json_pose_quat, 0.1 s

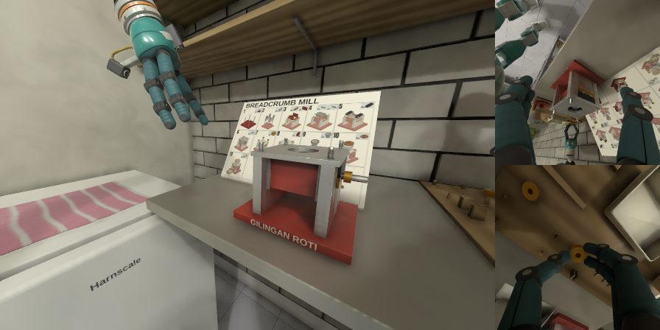R 286 -631 91, -2 0 -100, -99 14 2, 18, tips 0 -19 145, 12 17 146, -12 17 146. L 515 -44 196, -14 -40 -91, 94 -34 0, 126, tips 0 75 146, 12 -74 146, -12 -74 147. Base. Head -20 14. Camera 196 -32 185, 91 -33 -24, -34 -94 0
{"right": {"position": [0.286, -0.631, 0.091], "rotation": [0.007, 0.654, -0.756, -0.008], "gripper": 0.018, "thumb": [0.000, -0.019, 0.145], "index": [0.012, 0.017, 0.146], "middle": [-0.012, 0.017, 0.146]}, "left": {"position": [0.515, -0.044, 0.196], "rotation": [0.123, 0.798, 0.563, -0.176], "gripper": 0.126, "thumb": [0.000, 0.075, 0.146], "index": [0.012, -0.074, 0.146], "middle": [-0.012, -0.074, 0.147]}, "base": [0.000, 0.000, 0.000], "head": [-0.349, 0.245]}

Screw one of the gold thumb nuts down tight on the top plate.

{"right": {"position": [0.305, -0.579, 0.109], "rotation": [0.006, 0.800, -0.600, -0.012], "gripper": 0.003, "thumb": [0.000, -0.011, 0.142], "index": [0.012, 0.011, 0.144], "middle": [-0.012, 0.009, 0.144]}, "left": {"middle": [-0.012, -0.074, 0.146]}}
